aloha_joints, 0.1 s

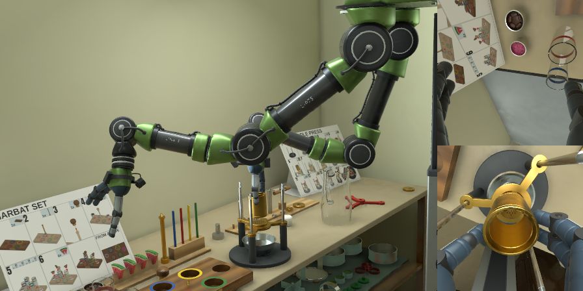R joints -23 13 100 41 -103 110, 479 22 209, -1 0 -100, 28 -96 0, 51, tips 0 -34 145, 12 34 147, -12 33 147. L joints 20 45 58 -27 -101 -46, 728 507 275, 47 14 -87, -80 49 -35, 126, tips 0 75 145, 12 -74 147, -12 -74 147. Torso joints 752. Base. Camera -222 1636 744, 45 -87 -20, -89 -45 -5
[0.351, 0.787, 1.012, -0.477, -1.771, -0.810, 1.00, 0.000, 0.075, 0.145, 0.012, -0.074, 0.147, -0.012, -0.074, 0.147, -0.396, 0.223, 1.744, 0.715, -1.805, 1.915, 0.40, 0.000, -0.034, 0.145, 0.012, 0.034, 0.147, -0.012, 0.033, 0.147, 0.752, 0.000, 0.000, 0.000]

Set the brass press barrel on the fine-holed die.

[0.351, 0.787, 1.013, -0.477, -1.771, -0.811, 1.00, 0.000, 0.075, 0.145, 0.012, -0.074, 0.147, -0.012, -0.074, 0.147, -0.401, 0.222, 1.721, 0.717, -1.796, 1.884, 0.29, 0.000, -0.005, 0.136, 0.012, 0.009, 0.141, -0.012, 0.010, 0.140, 0.753, 0.000, 0.000, 0.000]
